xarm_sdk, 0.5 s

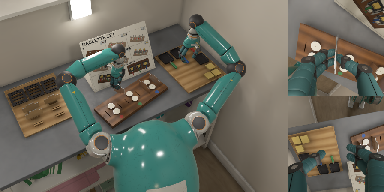R 468 -333 254, 1 0 -100, -14 99 0, 46, tips 0 -32 145, 12 31 146, -12 31 147. L 480 60 125, -5 5 -100, 70 -71 -7, 0, tips 0 7 144, 12 -7 146, -12 -7 146. Base. Camera -674 304 1431, 61 -21 -76, -28 -96 4
right.set_servo_cartesian([467.7, -333.0, 254.1, 179.8, 0.3, -171.7])
right.set_gripper_position(312)
right.move_thumb(0.0, -32.1, 145.2)
right.move_index(11.5, 31.0, 146.3)
right.move_middle(-11.5, 31.4, 146.7)
left.set_servo_cartesian([479.6, 59.7, 125.4, -175.7, 0.0, 45.0])
left.set_gripper_position(0)
left.move_thumb(0.0, 7.1, 144.4)
left.move_index(11.5, -6.8, 146.0)
left.move_middle(-11.5, -6.7, 146.0)
base.move(0.0, 0.0, 0.0)

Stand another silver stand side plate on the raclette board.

right.set_servo_cartesian([467.7, -333.1, 253.9, 179.8, 0.3, -171.7])
right.set_gripper_position(314)
right.move_thumb(0.0, -31.8, 145.3)
right.move_index(11.5, 31.1, 146.3)
right.move_middle(-11.5, 31.0, 146.6)
left.set_servo_cartesian([476.0, -44.3, 116.6, -175.2, 0.2, 27.9])
left.move_thumb(0.0, -17.7, 129.1)
left.move_index(11.5, 12.7, 135.4)
left.move_middle(-11.5, 12.8, 135.4)
